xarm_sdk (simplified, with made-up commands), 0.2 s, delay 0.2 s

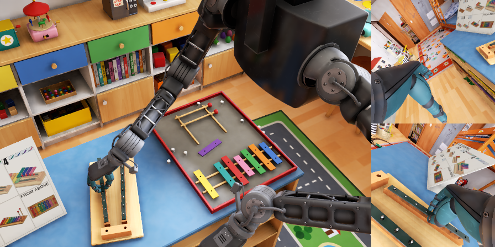R 563 -168 55, 5 -7 -100, 97 -24 7, 10, tips 15 33 124, 23 58 126, 6 57 125, -10 43 55. L 429 319 239, 0 0 -100, -100 0 0, 96, tips 15 12 123, 21 -106 124, 4 -106 125, -13 -107 122. Camera 716 664 1171, -36 -61 -71, -86 50 1
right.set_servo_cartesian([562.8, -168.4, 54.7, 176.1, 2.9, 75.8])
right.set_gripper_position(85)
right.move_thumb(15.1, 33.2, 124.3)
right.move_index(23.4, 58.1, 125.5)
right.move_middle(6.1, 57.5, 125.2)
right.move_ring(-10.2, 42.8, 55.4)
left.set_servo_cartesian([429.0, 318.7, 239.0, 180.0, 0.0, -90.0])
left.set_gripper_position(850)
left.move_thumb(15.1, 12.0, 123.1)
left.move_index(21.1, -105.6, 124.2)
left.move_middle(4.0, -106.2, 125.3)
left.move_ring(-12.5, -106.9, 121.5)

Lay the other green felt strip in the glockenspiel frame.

right.set_servo_cartesian([562.3, -168.6, 47.0, 176.0, 2.9, 75.7])
right.set_gripper_position(0)
right.move_thumb(16.2, 44.6, 121.1)
right.move_index(22.7, 53.0, 123.2)
right.move_middle(5.6, 52.1, 123.3)
right.move_ring(-10.2, 42.0, 55.9)
left.set_servo_cartesian([429.0, 318.5, 238.9, 179.9, 0.0, -90.0])
